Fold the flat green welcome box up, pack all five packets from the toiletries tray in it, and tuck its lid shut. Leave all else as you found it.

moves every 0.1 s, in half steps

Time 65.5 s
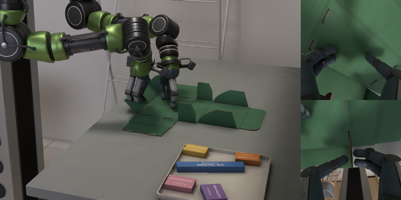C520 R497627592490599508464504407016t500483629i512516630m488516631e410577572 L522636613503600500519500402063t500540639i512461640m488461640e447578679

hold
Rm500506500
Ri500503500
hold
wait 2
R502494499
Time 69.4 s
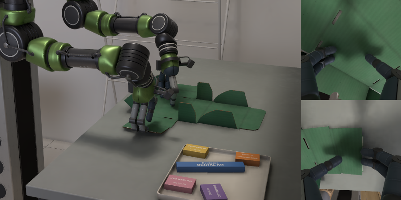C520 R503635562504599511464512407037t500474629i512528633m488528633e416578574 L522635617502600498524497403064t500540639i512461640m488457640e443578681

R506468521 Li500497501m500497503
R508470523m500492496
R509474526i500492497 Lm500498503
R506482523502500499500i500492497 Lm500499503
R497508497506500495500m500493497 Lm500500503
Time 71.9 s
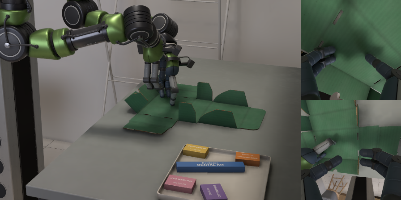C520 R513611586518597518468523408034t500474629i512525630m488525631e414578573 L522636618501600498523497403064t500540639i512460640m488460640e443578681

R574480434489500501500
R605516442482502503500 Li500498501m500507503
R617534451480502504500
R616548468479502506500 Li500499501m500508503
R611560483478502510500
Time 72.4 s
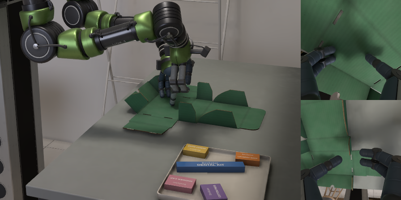C520 R531611575517598509466514407034t500474629i512525630m488525631e436577569 L522635618501600498523498403064t500540639i512460640m488460640e443578681

R602570495480504511500
R587576501482504511500 Li500500501m500508502
R556574502488502507500
R527570500
R506568500 Lm500508502
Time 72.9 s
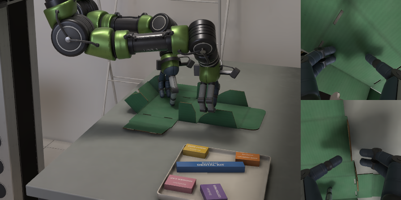C520 R551628573508600495464499407034t500474629i512525630m488525631e454572568 L522635618501600498523498403063t500540639i512460640m488460640e443578681

R498564499 L496520499i500500501
R498544499
Lm500509502
Li500501501
hold
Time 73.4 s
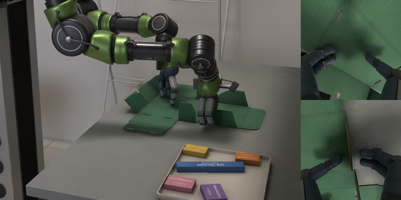C520 R551637573509599495464499407034t500474629i512525630m488525631e454572568 L522635618501600498523498403063t500540639i512460640m488460640e443578681

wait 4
R498500499
Li500501501
hold
hold
R500500500t500504500i500496500m500495499
Rt500505500i500495500
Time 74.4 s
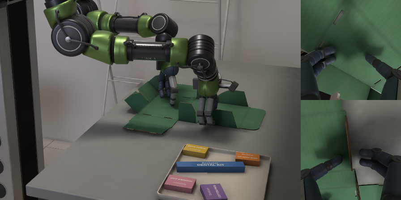C520 R550637573509599495464499407033t500475629i512525630m488524631e454572568 L522635618501600498523498403063t500540639i512461640m488461640e443578681

R501500502m500495500
Rt500505500i500495500m500495500
Rt500505500i500495500m500495500 Li500502501
R502500501t500505500i500495500m500495500
Rt500505500i500495500m500495500
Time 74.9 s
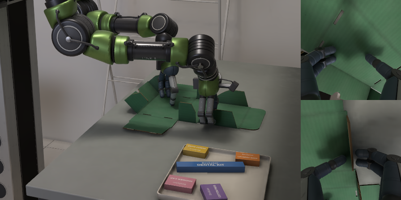C520 R551637574509599495464499407017t500482629i512517630m488517630e454572568 L522635618501600498523498403063t500540639i512461640m488461640e443578681

R499498502t500505500i500495500m500495500
R495484503497500495500t500505500i500495500m500495500
R491468503495500488500t500505500i500495500m500495500
R482450505492500479500t500505500i500495500m500495500
R472440508490500472500t500505500i500495500m500501500
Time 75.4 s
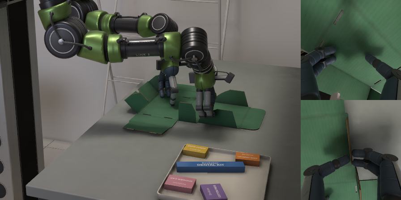C520 R549632574515599493464499407003t500490629i512510631m488510631e449574569 L522636618501600498523498403063t500540639i512461640m488461640e443578681

R460440515488500465500t500505500i500495500m500502500
R453442517484500462500t500502500i500498500m500499500
R446450521485500460500t500503497i500498498m500494498
R441458522483500457500t500508494i500494496m500489496
R434468524483500457500t500513490i500490493m500487493
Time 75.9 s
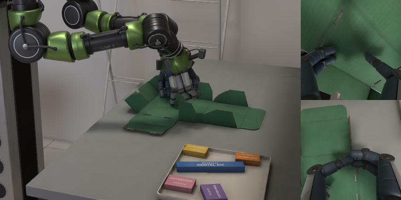C520 R538618579546587481464499407000t500497626i512505629m488505629e424578572 L522635618501600498523498403062t500540639i512461640m488461640e443578681

R430478525483500457500t500512491i500490494m500489494
R432488526485500460500t500508495i500493496m500493496
R442496520488500465500t500503499i500496499m500496499
R479500506493500481500t500499502i500500501m500500501
R520502489501500498500t500497503i500502502m500502502
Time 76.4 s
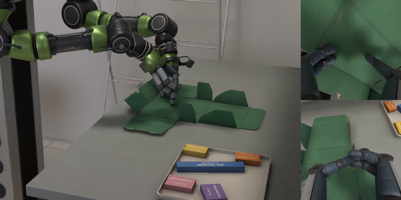C520 R527616583565571474463499407000t500497627i512504629m488504630e399575569 L522635618502600498523498403062t500540639i512461640m488461640e443578681

R552506480505500512500 Lm500507502
R561512478508500521500m500501500
R561516478508498523500t500499500
R554518479510500524500
R536514484506500516500i500499500
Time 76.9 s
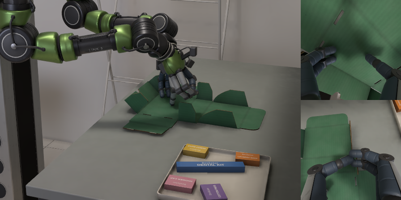C520 R540619578554581478464499407000t500496628i512505630m488505630e416578572 L522635618502600498523498403062t500540639i512461640m488461640e443578681

R517506491503500509500m500499500
hold
Rt500501501
Lm500507501
R502502499501500502500
R514504496506500514500t500497501i500502500m500502500
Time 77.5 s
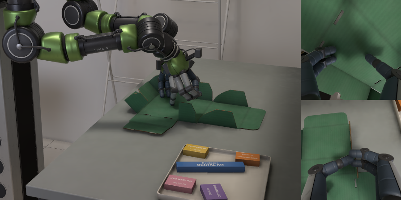C520 R541619578552583479464499407000t500496628i512505631m488505631e420578572 L522636618502600498523498403062t500540639i512461640m488461640e443578681

R526506491510500528500t500490501i500508500m500508500 Lm500506502
R534508485514500538500t500487501i500511500m500511500
R536510484517500543500t500489500i500510500m500510500
R534510483517500543500 Li500501501
R534510485517500541500t500497500
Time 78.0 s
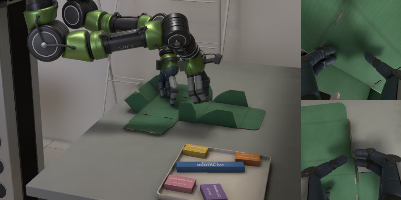C520 R547621575528595488464499407015t500483629i512516631m488516631e439576571 L522636618502600498523498403062t500540639i512461640m488461640e443578681

R527516487512500535500
R522528490510500528500
R512544493 Lm500506502
R506554495
R501560498
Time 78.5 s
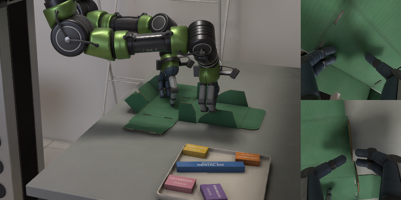C520 R551629574509599495465499407018t500482629i512517631m488517631e453572568 L522636618501600498523498403062t500540639i512461640m488461640e443578681

R500560500500500500500
R500542500
hold
hold
hold
Rt500504500i500496500m500496500
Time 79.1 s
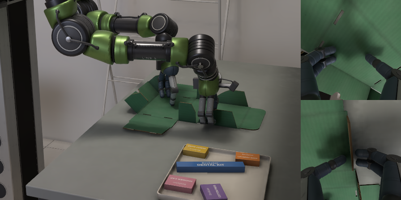C520 R551637574509599495465499407018t500482629i512517631m488517631e454572568 L522636618502600498523498403062t500540639i512461640m488461640e443578681

Rt500505500i500495500m500495500
Rt500505500i500495500m500495500
Rt500505500i500495500m500495500
Rt500505500i500495500m500495500 Li500502502
Rt500505500i500495500m500495500
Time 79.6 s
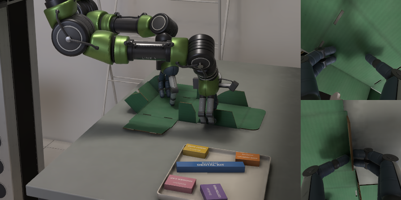C520 R551637574509599495465499407005t500488629i512511631m488511631e454572568 L522636618502600498523498403062t500540639i512461640m488461640e443578681

Rt500505500i500498500m500495500
Rt500502499i500498499m500498499
Rt500508494i500493496m500494496 Lm500506502
Rt500513489i500489493m500490493
Rt500514488i500488492m500488492
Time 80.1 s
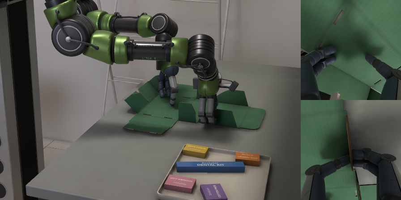C520 R551637574509599495465499407000t500493628i512508630m488508630e454572568 L522635618502600498523498403063t500540639i512461640m488461640e443578681

Rt500514490i500488493m500488493
R500500500
Rt500513491 Li500502501
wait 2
R500498500
R496484501499500496500
R491468503497500489500
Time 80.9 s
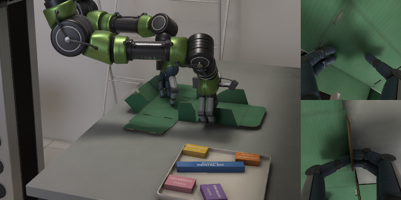C520 R550635574511599495464499407000t500493628i512507630m488507630e453572568 L522635618501600498523498403063t500540639i512461640m488461640e443578681

R481450507491500481500
R471440512490500472500 Li500503501
R459436517488500465500
R450440521484500462500m500487491
R441446524485500460500
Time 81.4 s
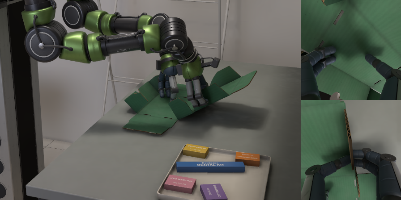C520 R544623576534593485464499407000t500493628i512507629m488508631e435577571 L522636618501600498523498403063t500540639i512461640m488461640e443578681

R436456527485500460500
R431466529485500460500
R426478530483500459500
R426488530485500460500i500489495m500486489
R436496527487498467500
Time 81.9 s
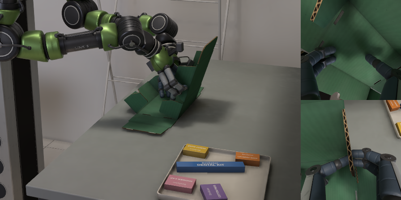C520 R529616581561575475463499407000t500494628i512508629m488508632e406577570 L522635618502600498523498403063t500540639i512461640m488461640e443578681

R476500512
R518504495500500500500
R549508483506500514500
R558514480508500521500 Li500503501
R560518480510500524500
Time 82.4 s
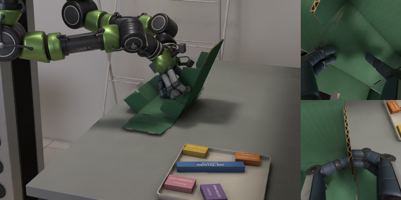C520 R533616580561575475463499407000t500494628i512508630m488508631e407577571 L522635618502600498523498403062t500540639i512461640m488461640e443578681

R556520481510500524500t500512492
R539514487507500517500
hold
R507502498501500502500
hold
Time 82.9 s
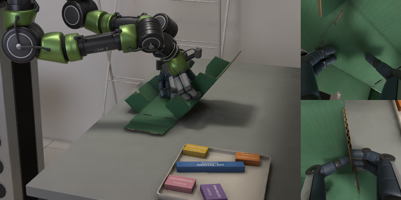C520 R540619577552583479464499407000t500493628i512507631m488508630e419578572 L522635618502600498523498403062t500540639i512461640m488462640e443578681

Lm500505502
hold
Ri500488492 Li500502501
R502500499 Lm500504502
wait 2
R502500499t500506496i500494496m500493496
Rt500501500i500499500m500499500
Rt500499500i500501500m500501500 Lm500503502
Rt500498500i500503500m500503500
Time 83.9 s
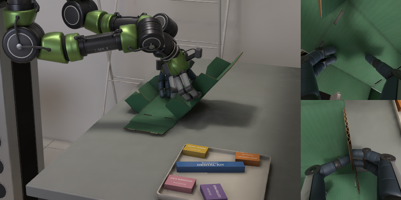C520 R541619577552583479464499407000t500492628i512508632m488508630e420578572 L522635618502600498523497403062t500540639i512461640m488462640e443578681

Rt500497499i500504499m500503499 Li500501501
Rt500492500i500509499m500508500
Rt500483500i500515499m500515500
Rt500486501i500513500m500513501
Lm500503502
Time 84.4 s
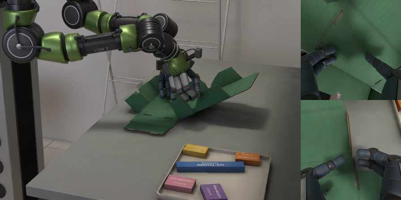C520 R541619577552583479464499407027t500477629i512522630m488522630e420578572 L522636618502600498523497403062t500540639i512461640m488461640e443578681

hold
Rt500498501
hold
Lm500502502
Lm500502503
R493488502503500505500
R479466508507498512500
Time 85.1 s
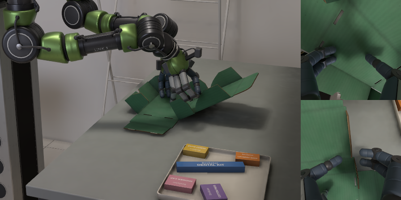C520 R540618578550584480464499407034t500474630i512525631m488525631e419578572 L522636618502600498523497403062t500540639i512461640m488461640e443578681

R460448509511498520500
R444448504513496525500
R429464487518496530500
R413490464521496534500
R403514446525496535500
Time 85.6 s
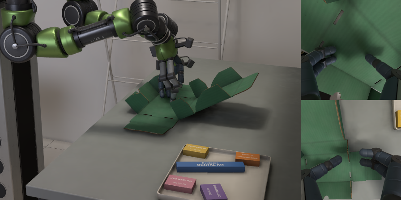C520 R525610575533594492466504406034t500474630i512525631m488525631e418578572 L522635618502600498523497403062t500540639i512461640m488461640e443578681

R402536437525498535500
R411552436524498532500
R419568434520498531500 Lm500501503
R432584440519498529500
R448600449513500525500 Li500501502
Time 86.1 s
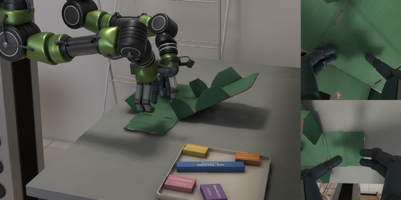C520 R506624562510599509466512407034t500474630i512525631m488525631e415578574 L522635618502600498523497403062t500540639i512461640m488461640e443578681

R467588465509500517500
R482554482
hold
R500504500499500502500 Li500502501
hold
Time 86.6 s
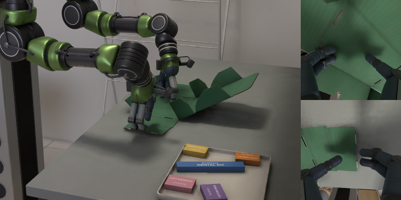C520 R502633559504599512466513407034t500474630i512525631m488525631e417578574 L522635618502600498523497403063t500540639i512460640m488461640e443578681

hold
R502512501
R501522502 Li500502501
R503530505
R502530507 Lm500502502
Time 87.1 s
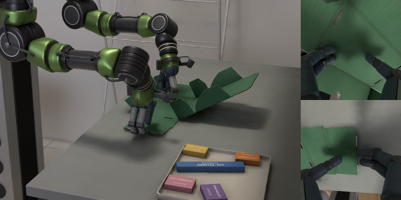C520 R503637559504599512465513407034t500474630i512525631m488525631e417578574 L522635618502600498523498403063t500540639i512460640m488461640e443578681

R503520509
R505510512
R504506514
R504506514 Li500502501
R503504511
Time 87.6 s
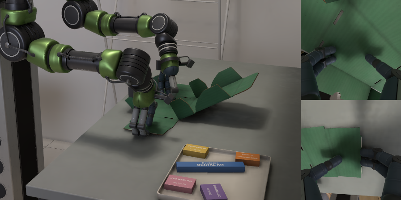C520 R503638561504599511465512407036t500474630i512526630m488526630e417578574 L522635618502600498523497403063t500540639i512461640m488461640e443578681

hold
Ri500498501m500498501 Li500503501
R501506504
Ri500496501m500497501
R501506504i500496500m500496500
R502504507
R502500507i500495500m500495500
R502496509
R503492509
